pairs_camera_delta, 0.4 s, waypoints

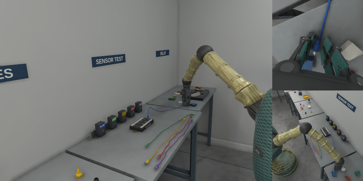R 486 134 1824, 4 97 24, -38 -21 90, 28. Base. Camera 590, -4 -97 -23

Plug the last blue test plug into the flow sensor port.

position x=+0 y=+1 z=+1 rotation rx=-0.1 ry=+0.0 rz=+0.0 grip=-28 | base forward=+0 left=+0 turn_left=+0.0
